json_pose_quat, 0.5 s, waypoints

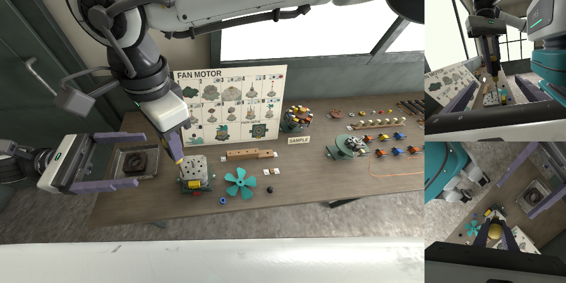R 337 87 1054, 0 0 -100, 76 65 0, 29. L 327 177 1038, 9 -99 -6, -100 -9 0, 113. Base. Head -1 54. Camera 143 -2 1353, 59 -1 -81, -2 -100 0
{"right": {"position": [0.337, 0.087, 1.054], "rotation": [0.001, 0.421, 0.907, -0.001], "gripper": 0.029}, "left": {"position": [0.327, 0.177, 1.038], "rotation": [0.463, 0.537, -0.490, 0.507], "gripper": 0.113}, "base": [0.000, 0.000, 0.000], "head": [-0.017, 0.942]}

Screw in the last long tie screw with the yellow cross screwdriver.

{"right": {"position": [0.339, 0.088, 1.057], "rotation": [0.000, 0.284, 0.959, 0.001], "gripper": 0.000}, "left": {"position": [0.328, 0.178, 1.038]}}
